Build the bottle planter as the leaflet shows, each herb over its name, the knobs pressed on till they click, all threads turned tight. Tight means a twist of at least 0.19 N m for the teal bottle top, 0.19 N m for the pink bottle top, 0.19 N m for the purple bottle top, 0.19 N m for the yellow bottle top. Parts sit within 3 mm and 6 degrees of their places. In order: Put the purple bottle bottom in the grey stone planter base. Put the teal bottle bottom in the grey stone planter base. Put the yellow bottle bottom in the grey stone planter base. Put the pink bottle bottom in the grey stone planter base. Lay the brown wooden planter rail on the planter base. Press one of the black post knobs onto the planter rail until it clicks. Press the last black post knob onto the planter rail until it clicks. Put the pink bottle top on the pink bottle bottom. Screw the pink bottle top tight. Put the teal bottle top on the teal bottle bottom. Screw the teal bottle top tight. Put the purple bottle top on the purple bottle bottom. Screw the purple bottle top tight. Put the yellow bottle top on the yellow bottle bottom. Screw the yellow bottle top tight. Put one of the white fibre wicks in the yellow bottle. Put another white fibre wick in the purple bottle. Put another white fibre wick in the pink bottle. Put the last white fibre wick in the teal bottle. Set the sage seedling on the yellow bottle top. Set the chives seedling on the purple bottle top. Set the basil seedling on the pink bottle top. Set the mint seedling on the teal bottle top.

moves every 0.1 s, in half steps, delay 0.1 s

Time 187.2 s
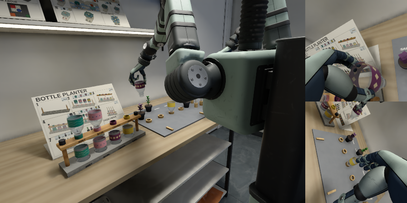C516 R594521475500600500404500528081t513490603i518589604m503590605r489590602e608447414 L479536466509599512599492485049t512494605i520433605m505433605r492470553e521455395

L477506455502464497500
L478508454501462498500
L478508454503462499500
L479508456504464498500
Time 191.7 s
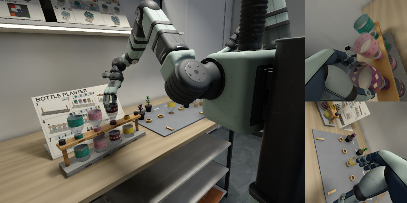C516 R593521475500600500404500528081t513490603i518589604m503590605r489590602e608447414 L450552420496600504521497598049t512494605i520433605m505433605r492470553e499465403

L495504504496500495500
L500504500
L501502498
hold
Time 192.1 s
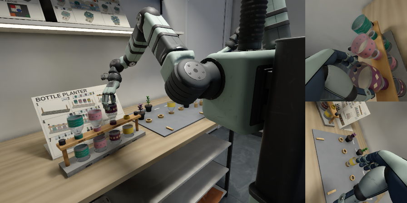C516 R593521475500600500404500528081t513490603i518589604m503590605r489590602e608447414 L449553421500600500520500598049t512494605i520433605m505433605r492470553e499469406

hold
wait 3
L502500497
hold
hold
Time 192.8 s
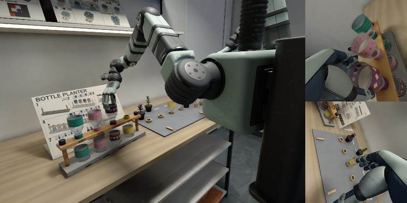C516 R593521475500600500404500528081t513490603i518589604m503590605r489590602e608447414 L450553421500600501520500598049t512494605i520433605m505433605r492470553e499469406

hold
L502500501
L501500503499508502500
L501500503497544501500
L500500500497584501500
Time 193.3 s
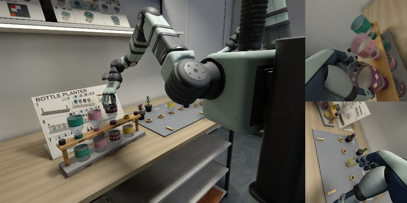C516 R593521475500600500404500528081t513490603i518589604m503590605r489590602e608447414 L449553422499600500526500597049t512494605i520433605m505433605r492470553e500469406

L502500501500604500500
L503500499500606500500
L503500499500606500500
L500500500500600500500
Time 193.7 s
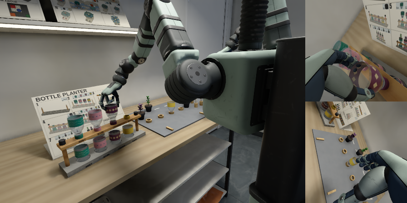C516 R594521475500600500404500528081t513490603i518589604m503590605r489590602e608447414 L450553422500600499585501552049t512494605i520433605m505433605r492470553e507460399

L501500498500576500500
L501500498501550503500
L501500498501538503500
L501500498500536500500
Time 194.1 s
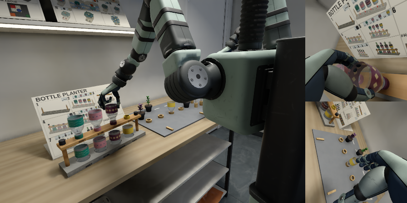C516 R593521475500600500404500528081t513490603i518589604m503590605r489590602e608447414 L449553422499600500600501503049t512494605i520433605m505433605r492470553e508454389

L501500498500534500500
L501500498500538500500
L501502498498564499500
L501502498498590499500e448494423
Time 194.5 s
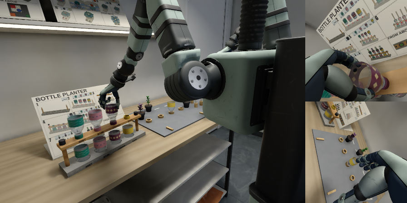C516 R594521475500600500404500528081t513490603i518589604m503590605r489590602e608447414 L450553422499600499594500465049t512494605i520433605m505433605r492470553e502451379

L501502496500602500500e457500439
L501502496500606500500e464508471
L501502496500606500500e463516504
L501502496499606502500e459526532
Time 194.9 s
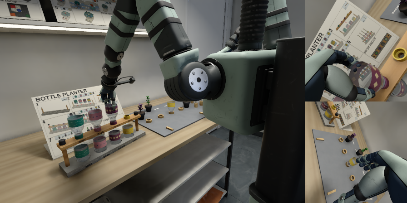C516 R593521474500600500404500528081t513490603i518589604m503590605r489590602e608447414 L450554422499600500552500415049t513494605i520432605m505433605r492470553e496451370

L501502496497608501500e445536530
L500502493497608501500
L498502492498608499500
L498502492498608499500
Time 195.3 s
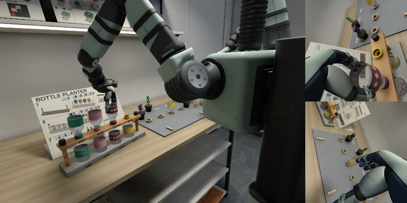C516 R593521475500600500404500528081t513490603i518589604m503590605r489590602e608447414 L450554423499600500475500403049t513494605i520432605m505433605r492470553e485458374

L500502493497606501500
L499502494497598501500
L497502493497562501500
hold
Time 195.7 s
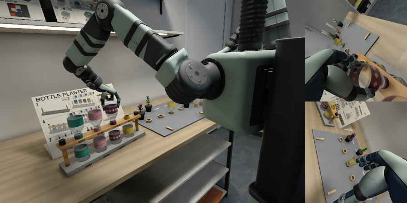C516 R593521475500600500404500528081t513490603i518589604m503590605r489590602e608447414 L450554423499600501417500444049t513493605i520432605m505432606r492470553e473469377

L498500492497504501500
hold
hold
Lt501490500i499508500m500507499r500501501
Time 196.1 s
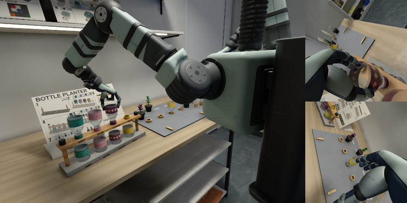C516 R594521475500600500404500528081t513490603i518589604m503590605r489590602e608447414 L450554422499600501414500449049t512492605i520431605m505431606r492470553e471470378

Lt500497500i500503500m500502500
L499502494497498501500t500501500i500500499m500499500r500499500
Li500500499r500499499
Lt500501500i499500500
L498500496497492501500t500502500i500500501m501500500
L499500497497456501500t500504500i500498501m500498500
